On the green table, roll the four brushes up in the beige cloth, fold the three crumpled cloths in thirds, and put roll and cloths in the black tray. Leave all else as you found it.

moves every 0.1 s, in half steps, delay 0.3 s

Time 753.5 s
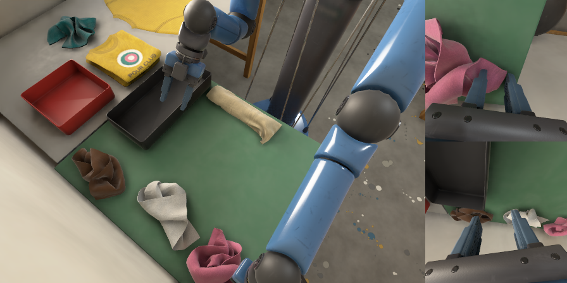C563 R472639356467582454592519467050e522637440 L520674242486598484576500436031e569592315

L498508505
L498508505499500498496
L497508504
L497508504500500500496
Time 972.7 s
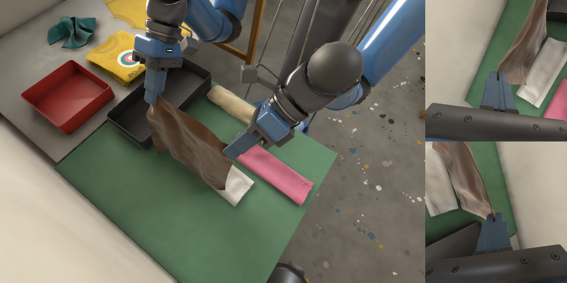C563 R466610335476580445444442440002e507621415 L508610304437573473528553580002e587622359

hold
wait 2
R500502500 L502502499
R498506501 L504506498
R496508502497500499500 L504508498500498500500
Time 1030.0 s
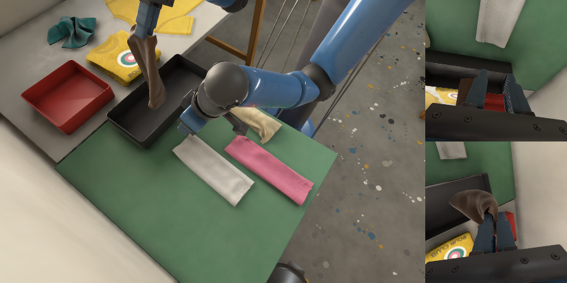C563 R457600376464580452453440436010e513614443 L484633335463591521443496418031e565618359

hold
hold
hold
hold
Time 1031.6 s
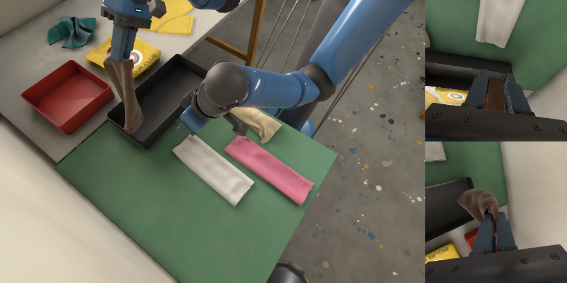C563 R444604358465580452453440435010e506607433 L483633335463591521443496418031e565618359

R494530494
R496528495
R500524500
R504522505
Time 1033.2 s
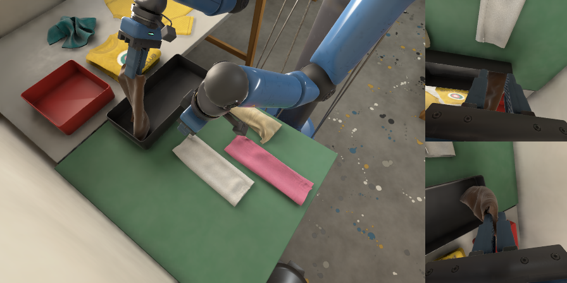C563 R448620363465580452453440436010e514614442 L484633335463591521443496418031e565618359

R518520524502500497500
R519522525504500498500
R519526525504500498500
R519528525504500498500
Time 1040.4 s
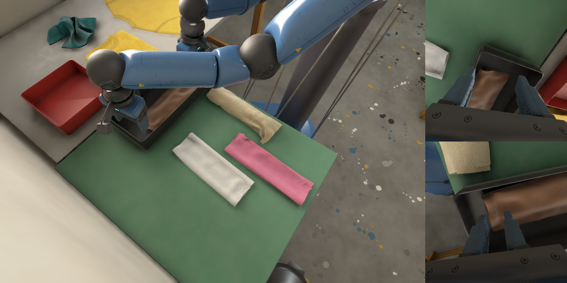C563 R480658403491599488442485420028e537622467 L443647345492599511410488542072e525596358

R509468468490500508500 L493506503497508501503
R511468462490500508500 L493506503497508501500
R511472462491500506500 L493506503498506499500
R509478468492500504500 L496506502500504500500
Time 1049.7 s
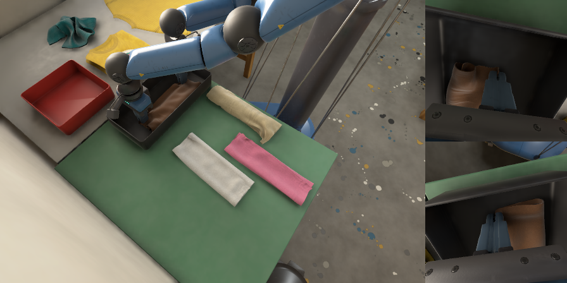C563 R471674408503600496581496441002e530621462 L442674365501600499420502559002e517589369

R507446493496498514500 L510448492504496505506
R503452492498498513500 L508452491504496505500
R499456494500496514500 L508456488504494505500
R492460497501492517500 L510460485506490506500
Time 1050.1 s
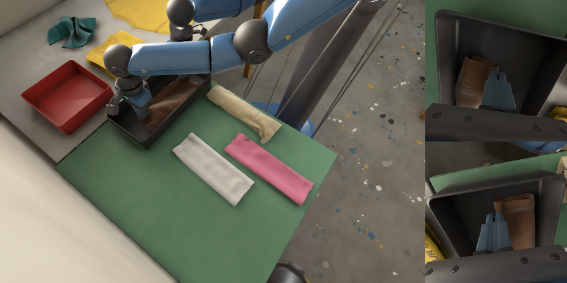C563 R473662406492599491582502443002e534622465 L444662363498600501418498557002e525598368

R488460497502488518500 L512460482506486509500
R486460496503484521500 L515460481506482509500
R483460496504482522500 L516460479506478509500
R481462497504482522500 L517462478505476511500
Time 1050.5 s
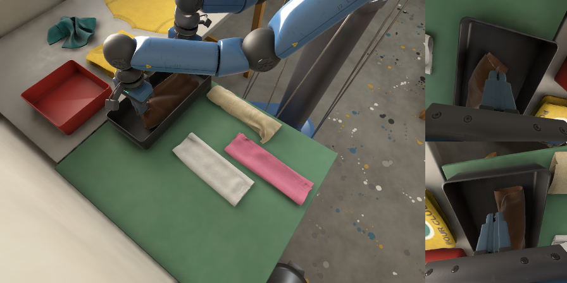C563 R472654405482598490583510446002e535622466 L445654361494600504415493552002e528601367

R476462496503482521500 L518464481504476512500
R477462494504482519500 L517462482504476512500
R480462494503482517500 L517462482504478512500
R482462495503484517500 L517464485504480512500
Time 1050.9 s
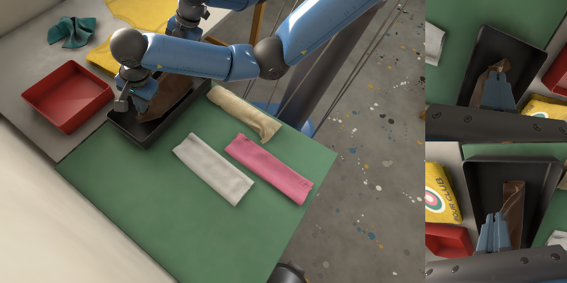C563 R469645404468594490587525457002e536622466 L449645356485599506409484538002e534605364

R482464495504484515500 L516464487504480512500
R483464493506484513500 L518464488504480512500
R483464493506484513500 L518464488501482513500
R481464492506484513500 L517464489500482514500
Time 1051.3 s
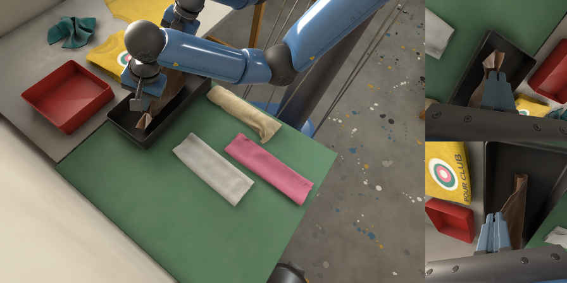C563 R464637403457589487587538470002e535622465 L453637352474596506406474521002e541609364

R481464492506484513500 L517464489502480516500
R481464492507484512500 L517464489502480516500
R482462491507482512500 L516464491500480514500
R482462491505482511500 L514464493499480516500
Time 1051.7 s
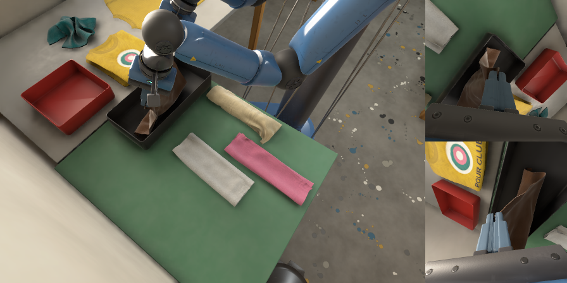C563 R460629402450585485586548483002e533621462 L456629350464593503407464507002e546612364

R479464491505482511500 L515464496497480515500
R478462490505482511500 L513462494498480513500
R476460489507480512500 L513460494498480513500
R473456487508478510500 L513458494497478515500
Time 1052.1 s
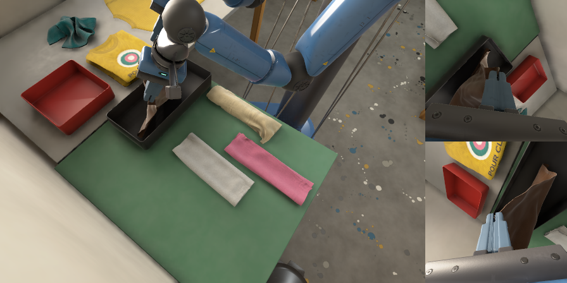C563 R456621400445581482583556496002e530621459 L460621348453588497412453493002e551615365

R471452486508478510500 L513454494496476514500
R472452484509478511500 L512452496496476514500
R472454484509478511500 L511452498496478514500
R476460486508480510500 L509460497495482511500
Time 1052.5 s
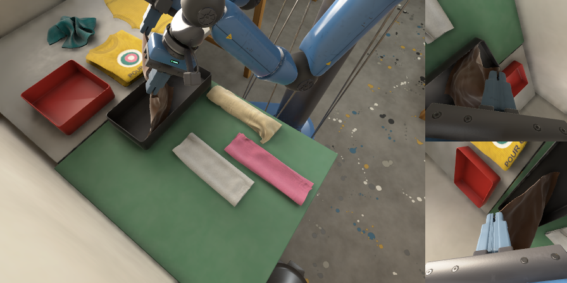C563 R450612397442578477578562512002e525619454 L463612346445582487420443480002e554616366

R482470491504486508500 L507470497497486508500
R490482493502492504500 L503482499498490503500
R497492498502496501500 L501492498499496502500
hold
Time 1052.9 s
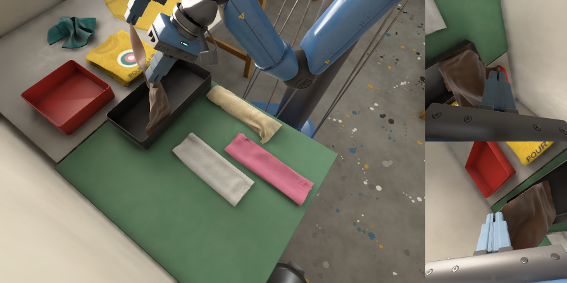C563 R444601393440574471568567530002e517616448 L466601345440575473431434469002e554616368

hold
L502500501
hold
hold
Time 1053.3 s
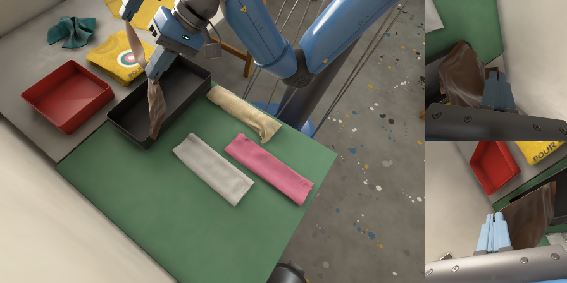C563 R443599393440574471567567532002e516616447 L466599345440575471433433468002e554616369

hold
hold
hold
hold
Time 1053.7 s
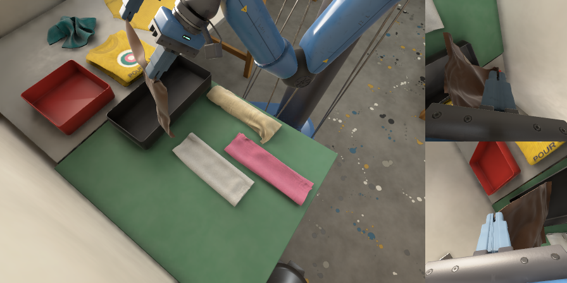C563 R443599393440574471567567532002e516616447 L466599345440575471433433468002e554616369

hold
hold
hold
hold
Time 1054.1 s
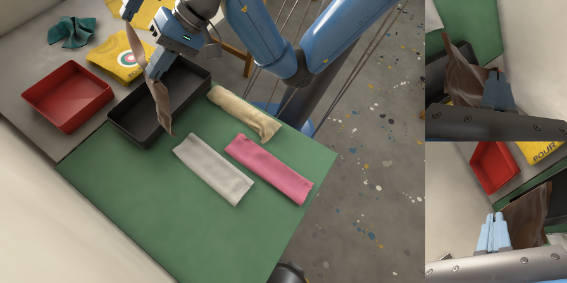C563 R443599393440574471567567532002e516616447 L466600345440575471433433468002e554616369

hold
hold
hold
hold
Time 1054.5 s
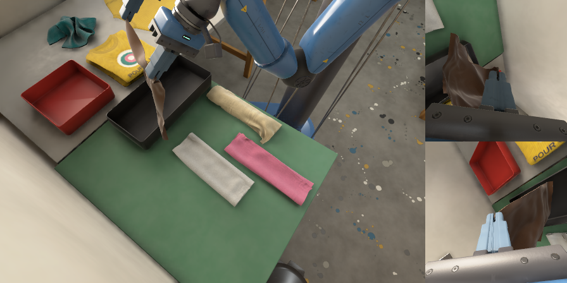C563 R443599393440574471567567532002e516616447 L466600345440575471433433468002e554616369

hold
hold
hold
hold
hold
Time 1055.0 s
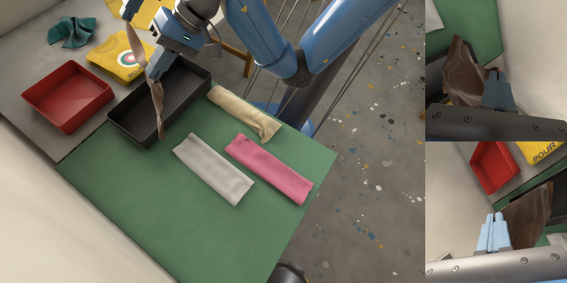C563 R443599393440574471567567532002e516616447 L466600345440575471433433468002e554616369

hold
hold
hold
hold
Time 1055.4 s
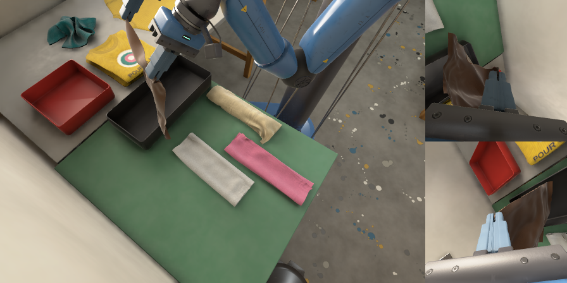C563 R443599393440574471567567532002e516616447 L466600345440575471433433468002e554616369

hold
B500500501
B500500510
B500500525
B500500541
B500500553
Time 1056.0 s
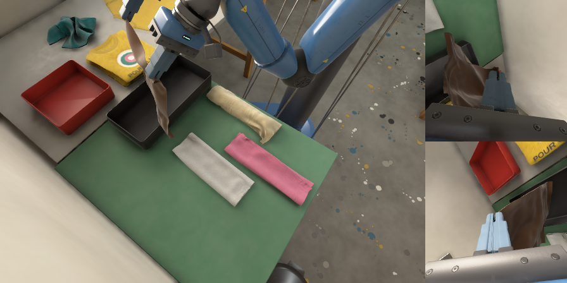C563 R443599393440574471567567532002e516616447 L466600345440575471433433468002e554616369

B500500562
B500500567
B500500568
B500500563
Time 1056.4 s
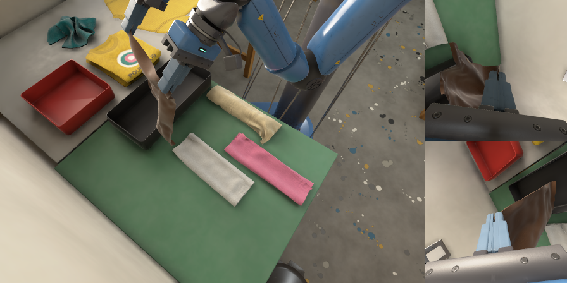C563 R448599378444574464563567539002e514616440 L476600333444575465437433460002e561616366

B500500555
B500500544
B500500530
B500500514
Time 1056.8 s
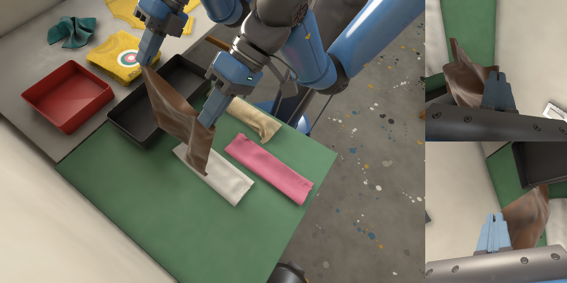C563 R463599349453574452552567552002e514616423 L501600312453575453447433447002e577616363

hold
hold
hold
hold
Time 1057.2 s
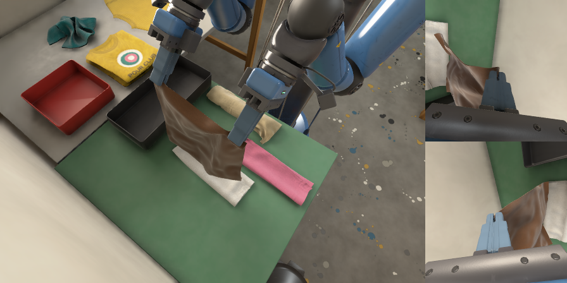C563 R470599340457574449548567556002e515616419 L510600306456575450452433443002e581616363

hold
hold
hold
hold
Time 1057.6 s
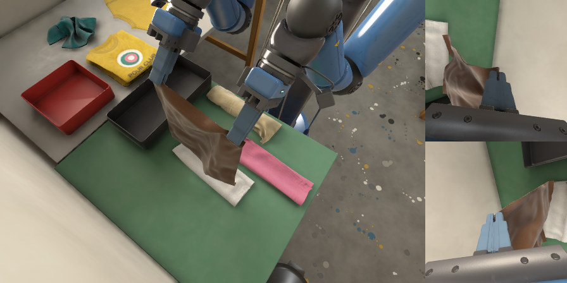C563 R469599341457574449548567556002e515616420 L510600306457575449452433443002e581616363

hold
hold
hold
hold
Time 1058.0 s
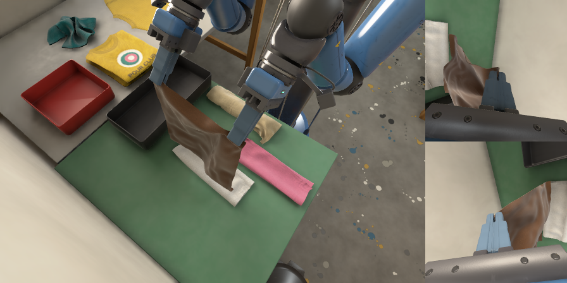C563 R470599340457574449548567556002e515616420 L510600306456575449452433443002e581616363

hold
hold
hold
hold
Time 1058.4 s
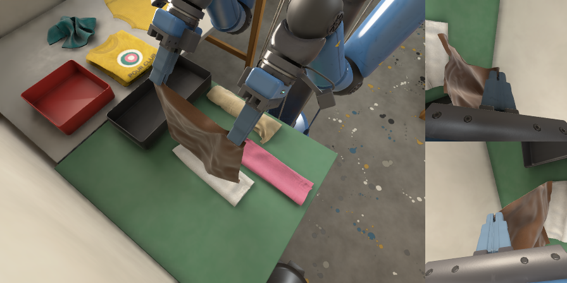C563 R470599340457574449548567556002e515616420 L510600306456575449452433443002e581616363

hold
hold
hold
hold
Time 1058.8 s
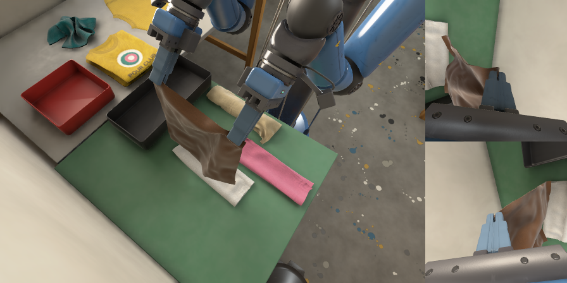C563 R469599340457574449548567556002e515616420 L510600306457575449452433443002e581616363

hold
hold
hold
hold
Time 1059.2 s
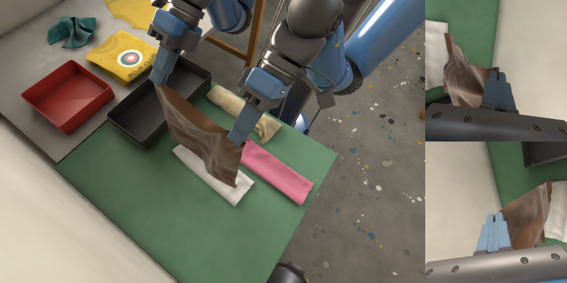C563 R470599340457574449548567556002e515616420 L510600306456575449452433443002e581616363

hold
hold
hold
hold
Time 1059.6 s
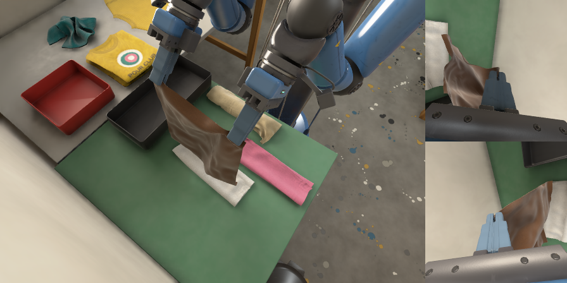C563 R470599340457574449548567556002e515616420 L510600306456575449452433443002e581616363

hold
R500500500 L500500500
R498506497 L498506497
R495516496502500499500 L496516493502500499500
R493522493503500498500 L494522490503500498500
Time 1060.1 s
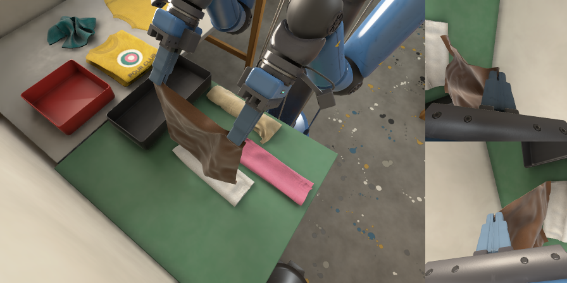C563 R470599340457574449548567556002e515616420 L510600306456575449452433443002e581616363

R491526489503500498500 L491526487
R489528486503500498500 L489526483502500499500
R489526486 L489526483
R488520484 L489522483502500499500
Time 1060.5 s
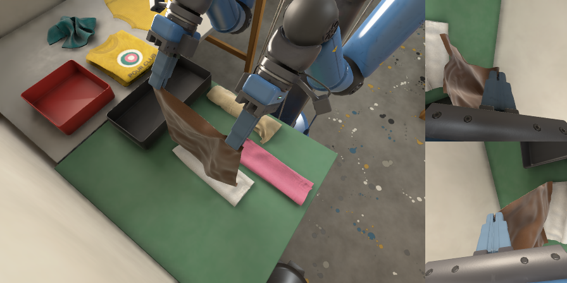C563 R469602339457575450549566557002e514616420 L509603305457576450451434443002e581616363

R488518484 L488520484
R486516483 L486516483
R485514481 L485514481
R484512479 L484512479
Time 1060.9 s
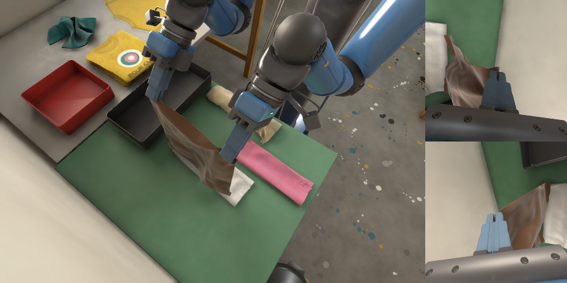C563 R466608336458576451550565558002e514616420 L507608301458577451450436442002e582616362

R483510480 L484510479
R483508480502500499500 L483508480
R484506479 L483506480
R483504477502500499500 L483504480501500497500
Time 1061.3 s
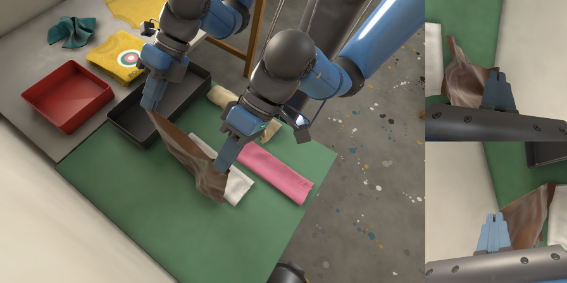C563 R463612332458576451550565558002e513615419 L503612297458577452450436442002e581615361

R482504479 L483504477
R482504479503500498500 L483504477503500498500
R482504479 L482504479
R482504479 L482504479502500499500
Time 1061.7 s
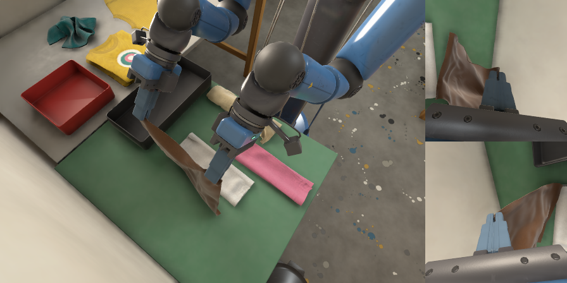C563 R459613327459577452550563559002e511613415 L499613292459577452450436441002e578613358

R483506480502500499500 L483506480
R483508480 L483508480
R482512479 L482510479
R481514477 L481514477502498499500
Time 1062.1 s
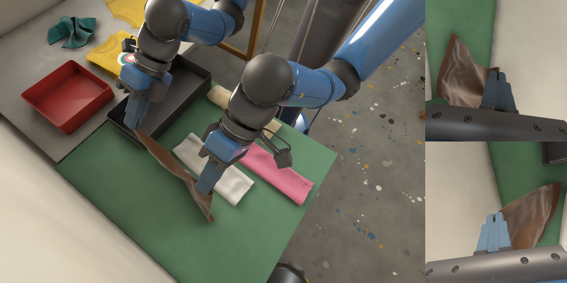C563 R454615321460579453551562560002e507610410 L495615287460579453449438440002e573610354

R481516477 L481516477
R481518477 L481518477
R481518477501500497500 L481518477
R482518479 L482518479
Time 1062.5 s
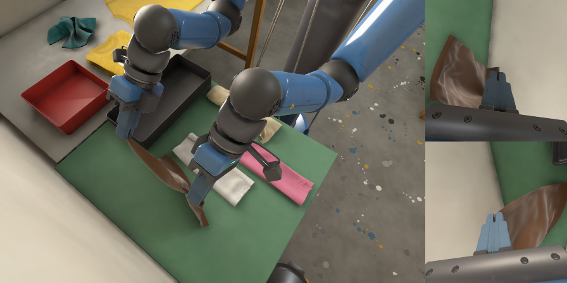C563 R450618316460579454551561560002e505608406 L490618282461579454449439439002e570608351

R482520479 L482518479
R483518480 L483518480
R485516484 L486518483502500499500
R488514484 L488514484
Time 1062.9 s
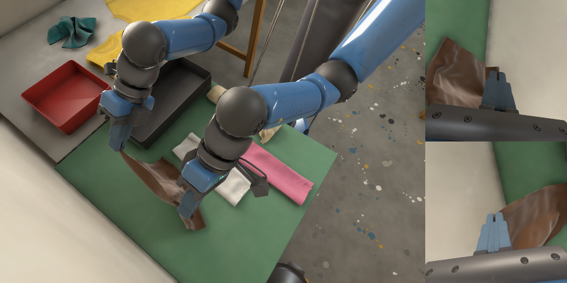C563 R445622311461580454552560560002e502605403 L486622277461579454449439439002e567606348

R490512488 L488510489
R492510491 L493510493
R494506494 L494506494
hold
